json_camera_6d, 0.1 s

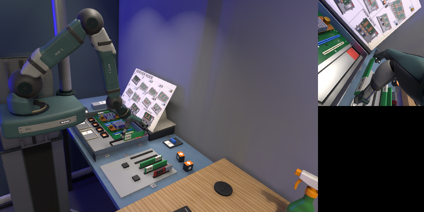R -130 153 1151, -1 95 31, 82 -16 55, 96, tips 15 -22 117, 21 118 118, 4 110 121. Base. Camera 1548, 9 -91 -40
{"arm": {"position": [-0.130, 0.153, 1.151], "rotation": [-0.575, -0.258, 0.777, 0.818, -0.164, 0.551], "gripper": 0.096, "thumb": [0.015, -0.022, 0.117], "index": [0.021, 0.118, 0.118], "middle": [0.004, 0.110, 0.121]}, "base": [0.000, 0.000, 0.000]}

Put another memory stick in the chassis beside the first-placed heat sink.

{"arm": {"position": [-0.130, 0.153, 1.151], "rotation": [-0.574, -0.257, 0.778, 0.819, -0.164, 0.550], "gripper": 0.096, "thumb": [0.015, -0.014, 0.119], "index": [0.020, 0.098, 0.125], "middle": [0.004, 0.110, 0.121]}, "base": [-0.058, 0.000, 0.005]}
